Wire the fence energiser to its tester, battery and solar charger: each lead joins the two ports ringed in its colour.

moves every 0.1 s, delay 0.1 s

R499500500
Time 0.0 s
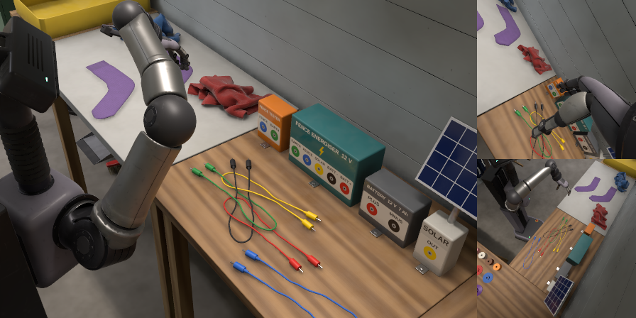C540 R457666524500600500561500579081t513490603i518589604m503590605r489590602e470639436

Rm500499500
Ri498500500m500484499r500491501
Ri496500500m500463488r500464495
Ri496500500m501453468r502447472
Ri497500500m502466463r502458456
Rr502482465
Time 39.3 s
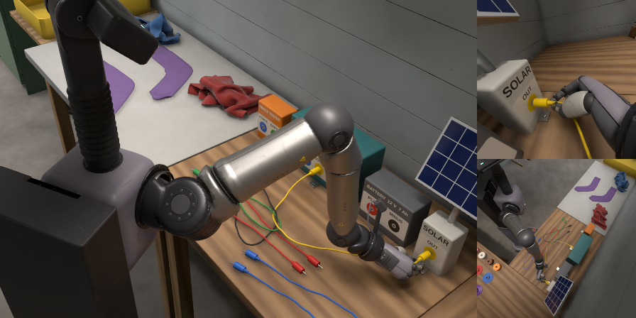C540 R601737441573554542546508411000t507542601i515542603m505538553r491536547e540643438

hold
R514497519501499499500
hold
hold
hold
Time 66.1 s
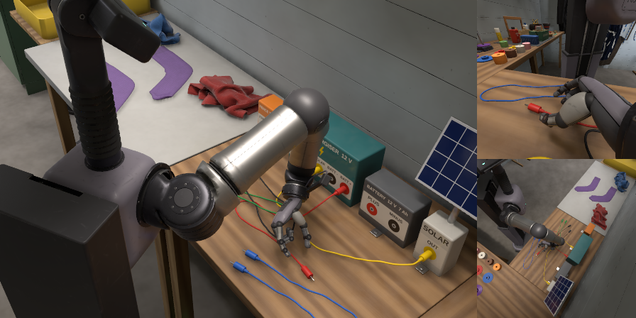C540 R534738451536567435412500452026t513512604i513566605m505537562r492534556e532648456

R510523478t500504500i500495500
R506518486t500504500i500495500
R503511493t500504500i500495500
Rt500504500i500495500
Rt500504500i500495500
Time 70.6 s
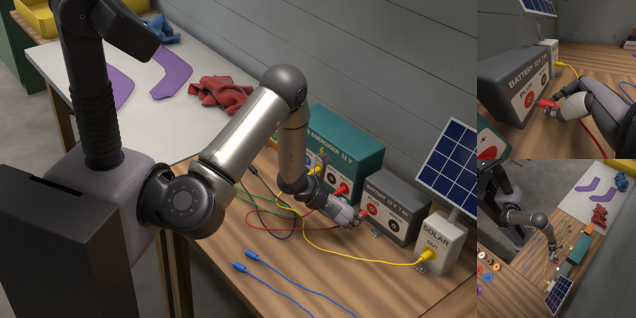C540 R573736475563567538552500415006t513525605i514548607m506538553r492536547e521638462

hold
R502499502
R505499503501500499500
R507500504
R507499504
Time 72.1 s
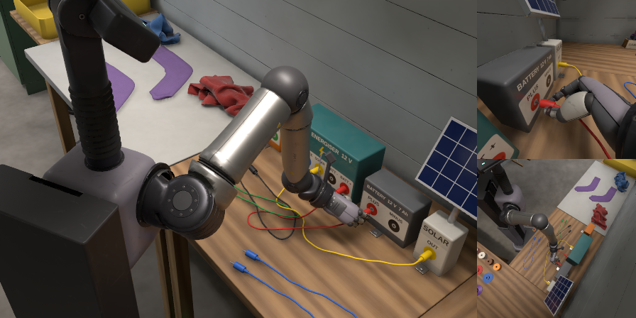C540 R576736476564566539552500415005t513525605i514547606m506538553r492536547e522639461

Rt506527489
hold
R500499501t506530486i506471484
R502499502t507535483i508467480
R503499504t507535482i508466479
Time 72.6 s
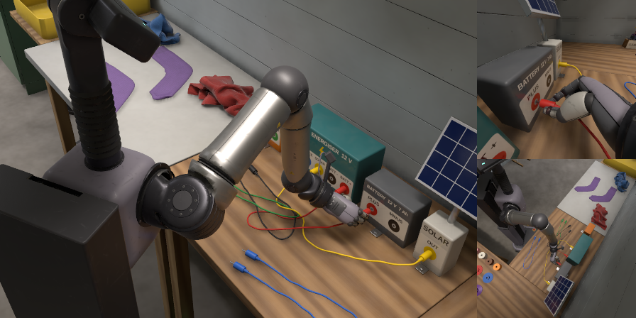C540 R576736477564566539552500415005t513525605i513547606m506538553r492536547e522639462

R506499507503503501500
R508500510507507504500
R512500515513513508500
R515499518518518510500
R515499518516515508500
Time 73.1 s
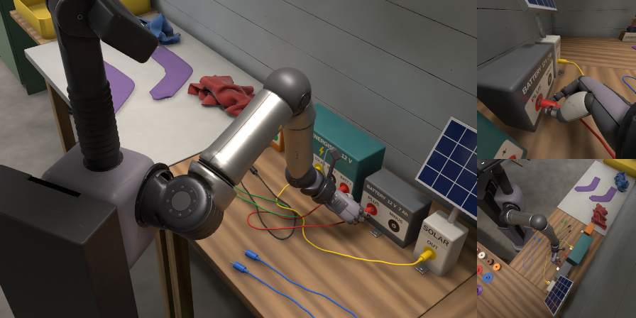C540 R577736478564567539545509411004t511527604i513548606m506538553r492536547e523639460

R512500515510510506500t505533483i508464477
Rt505533483i509462477
hold
hold
hold
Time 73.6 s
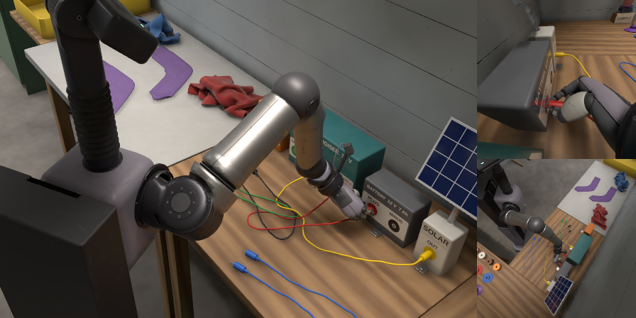C540 R580736481564567538533521408002t509530603i513551607m506538553r492536548e527639456

R503501502497495497500t508531484
R501501497493491495500t506523490i506469484m500500502r500499501
R499501495492490493500t505506498i502489495m500499506r500498505
R496501494494491492500t504494501i500504498r500499506
R492501493497491490500t504494501i499506499m500499507r500499505
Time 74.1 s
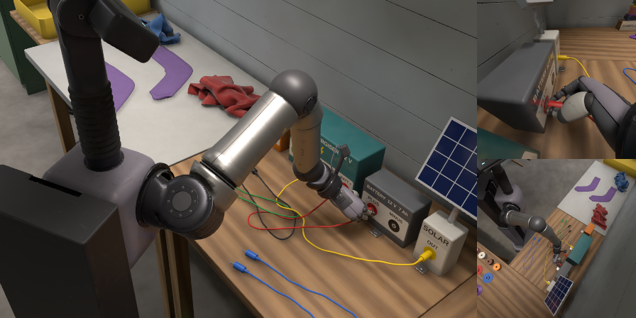C540 R580736480564566540541514410004t510527604i513550606m506537557r492535551e525639457

R488501490498490488500t503494501i499507499r500499505
R484501489498488487500t502496501r500499504
R483502489498487486500t501499500i500501500r500500503
R486502492499489488500t500501500
R489502494499491491500r500500499
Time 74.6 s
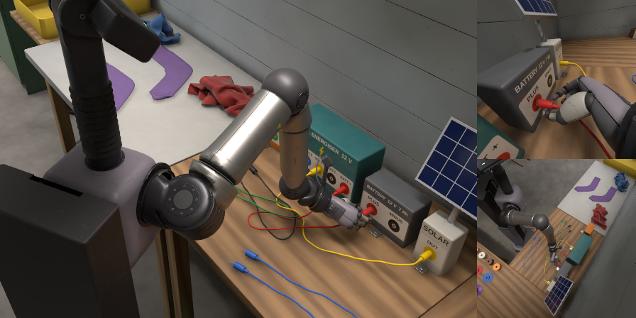C540 R576737477568557547555504416013t513521605i512557605m506537562r492534557e522641463

hold
hold
hold
hold
hold
Rt499505500i500495500
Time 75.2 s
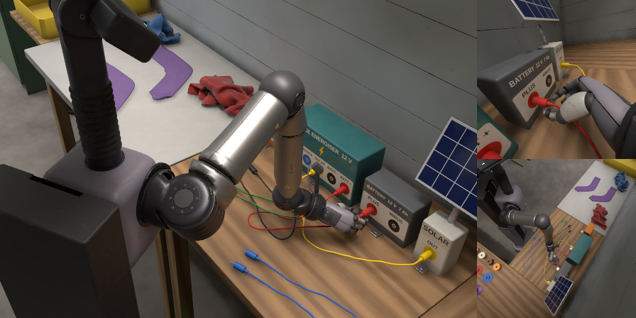C540 R574737476568553551560500420012t513522605i513557605m506537562r492533556e521644465

hold
R499498500t500506500i501495500
Rt500506500i500495500e497500502
Rt500505500i500495500
R499499500t500506500i501495500
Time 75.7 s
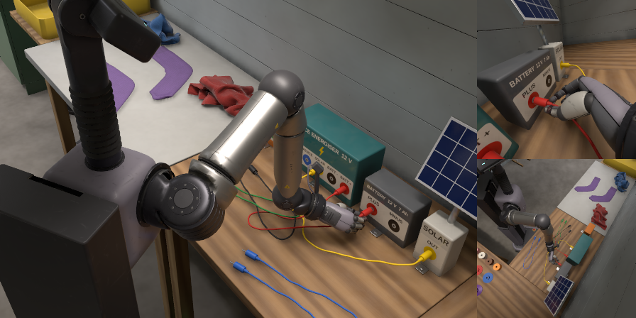C540 R574737476568553551560500420001t513529605i513550606m506537562r492533556e520643465

Rt500503500i501495500
Rt501505498i501495498
Rt502513495i502487495m500500498r500500498
Rt503522490i504481490m500500497
Rt503525489i505477489r500500497
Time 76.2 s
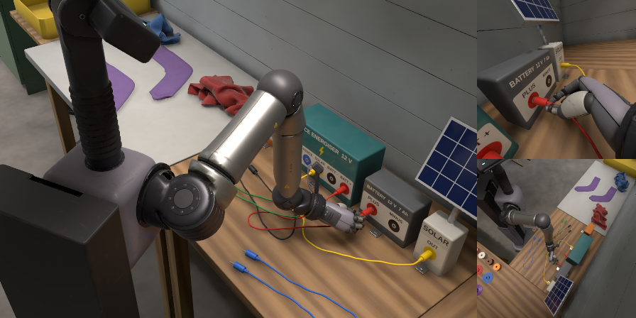C540 R574737476568553551560500420000t513532605i514547605m506537561r492534555e520643466

Rm500500497
Rt503525489i505477489r500500498
Rt503525488i505477488m500500497r500500498
R501499502501502500500i505476487r500500498
R502499505502504501500t503526488m500500497r500500498
R504499508503507502500r500500498
R506499510504509503500m500500498r500501498
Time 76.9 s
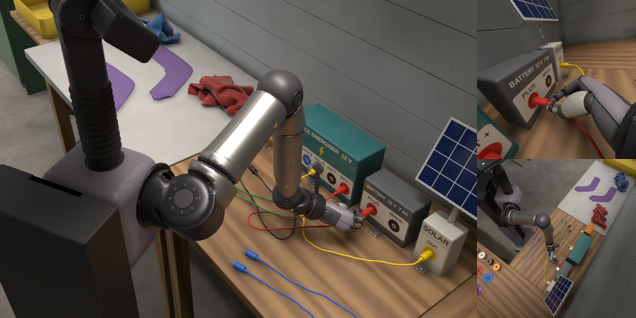C540 R574737476568553550559500419000t512533604i514546605m506537556r492534551e520643466

R508499512505510503500
R510499514506511503500
R511499516505510502500i505475487m500501499r500501499
R512500517504508502500
R511499516
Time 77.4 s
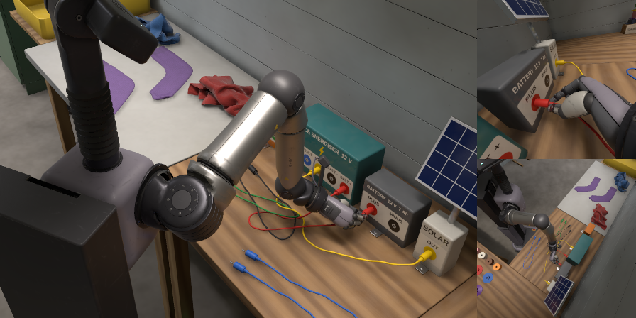C540 R575737477573553543547507412000t508535604i513547605m506537554r492535548e521643464

Rr500501499
R511499515
hold
hold
hold
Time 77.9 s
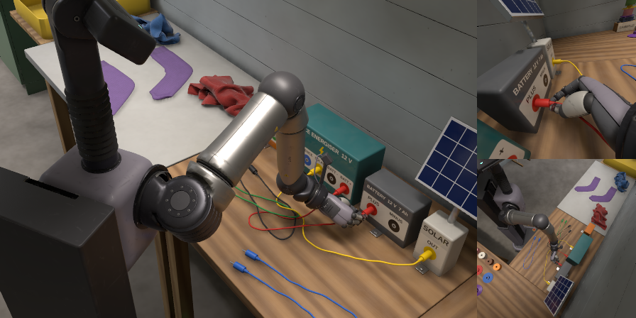C540 R575737477574554540542509410000t506537603i513548606m506538553r492536547e521643464

R508500510500496498500t508517492i504477489
R506500506499493497500t507500499i502494497m500498503r500499503
R504500502498490497500t506480502i500513500m500499507r500498506
R501498498497490497500t505474502i499520500m499499508r500499505
R495489493498492497500t505473501i499522500r500499505
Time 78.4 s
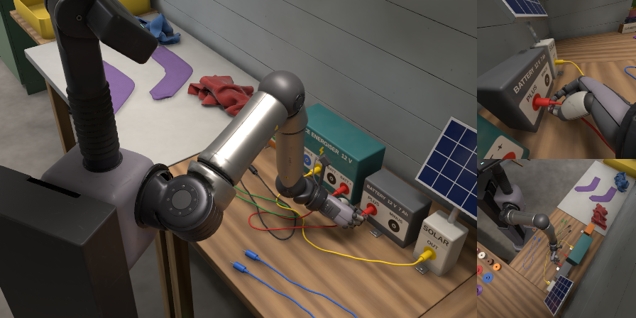C540 R575737478573553542546508411000t509532603i514550605m506536556r492535550e521643465

R485479487498494499500t502486499i500512499m500500503r500499505
R472467491498490499500t500496500i500503500
R463463499497483499500r500500501
R458471512497474499500
R457483524496468500500t500501500i500499500
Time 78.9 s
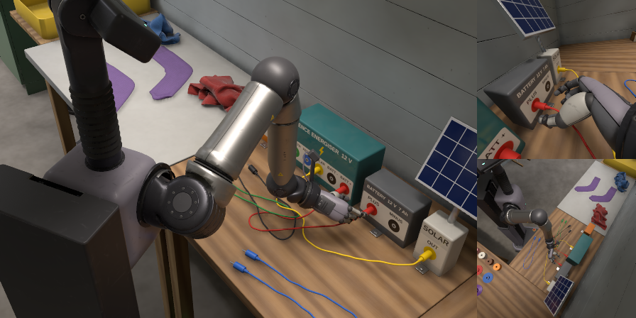C540 R568728476566553552560503420032t513509605i513569605m505536562r492534556e517635462

R458493532495464500500
R458497536495462500500
R458498537495461500500
R458499538495461500500
R458499538495461500500e488495503
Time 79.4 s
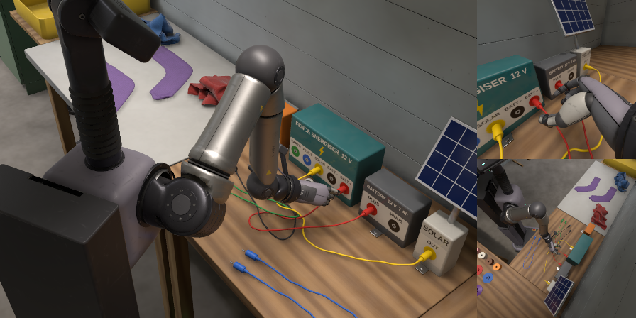C540 R551725489536558574590499457030t513510605i513569605m505536562r492534556e510629463

R458499539495460500500e489495502
R458499539495460500500
R458499540495460500500
R459499540495461500500
R459501540495462500500
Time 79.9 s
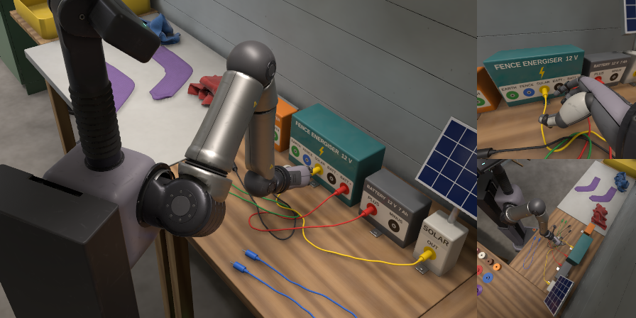C540 R534725504495563578600498509030t513510605i513569605m505536562r492534556e506627463

R459513540495466500500
R460524538496472500500
R467531530497482500500
R476530521
R486521511
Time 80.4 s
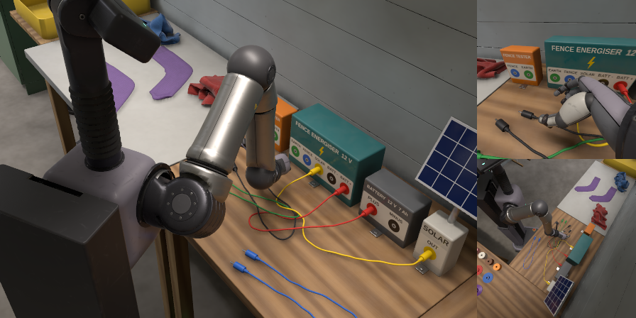C540 R518732518466567566589500546030t513510605i513569605m505536562r492534556e506631467

R492511505500498500500
hold
hold
R499500500
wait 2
R495508509500499500500t500504500i500495500e496509508
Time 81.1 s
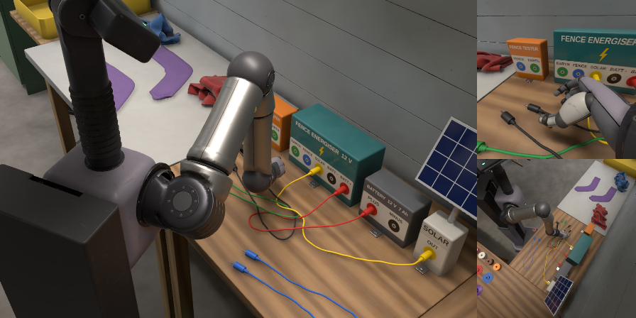C540 R516736520465567565588500548030t513510605i513569605m505536562r492534556e506636470

R491516518500498500500e494518513
R487524525500497500500t500504500i500495500e493525517
R486526525500497500500t500504500i500495500e493528517
R489523519t500504500i500495500
R492518512t500505500i500495500
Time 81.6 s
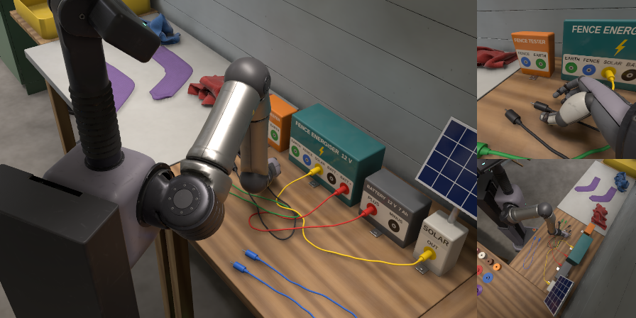C540 R513742527463567564586500550023t513514605i513563605m506536562r492534556e504642474

R495511506t500505500i500495500
Rt500505500i500495500
Rt500506500i500495500
R499501500t499506500i500495500
Rt499506500i500495500
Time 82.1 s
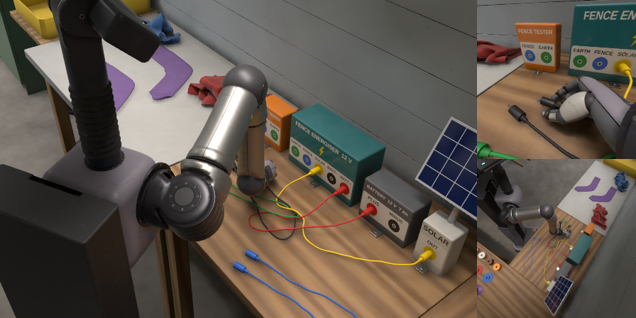C540 R511747530462567564586500551012t514521605i513555606m506536562r492534556e503647477

Rt499506500i501494500
Rt499507500i501494500
Rt499504499i500497499
Rt500514496i502486496m500500499r500500498
Rt501523491i504477491m500500497
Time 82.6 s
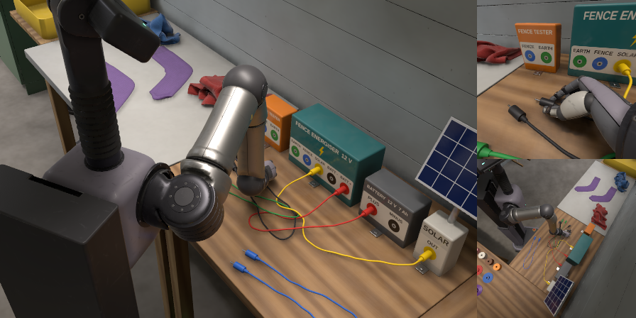C540 R511747530462567564586500551005t514526606i513551606m506536562r492534556e503647477

Rt502528488i505472487r500500497
Rm500500497
Rm500500497r500500498
Rr500500498
R499500499m500500497r500500498
R500492497500503500500
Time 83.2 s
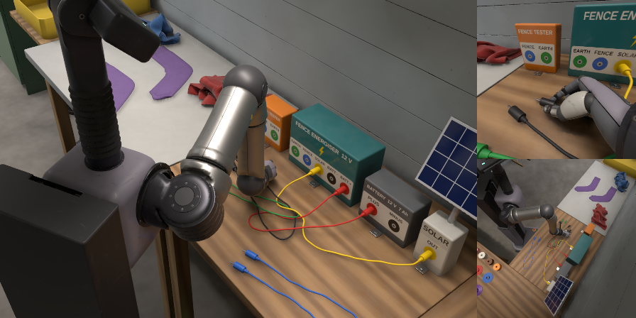C540 R511747530462567564586499551003t514528605i513550606m506537557r492534551e503647477

R503481493500507500500m500500497r500500498
R509465486500514500500t501524490i504476489r500500498
R516454476500520500500t500517494i503483493m500500498r500501498
R526458463500526500500t500514496i502486495m500501498r500501498e487458481
R535469451500530500500e492468483
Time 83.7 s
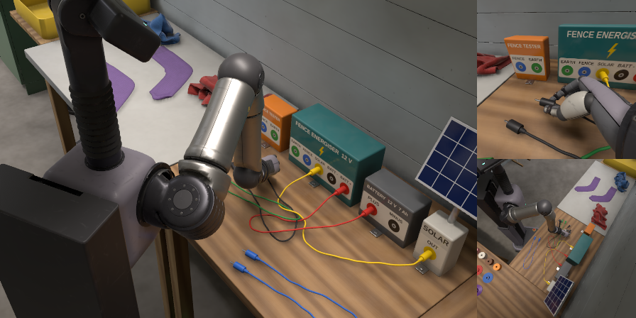C540 R515737525472567569593500538003t513528605i513550606m506537554r492534548e501639474

R543483443500532500500t501517494i503483494r500501499e500481487
R547491439500533500500t501520493i503481493
R548496438500533500500t502522491i504478491r500501499
R549497438500533499500t502524490i505476489
R548498438500533499500t502526489i505474488
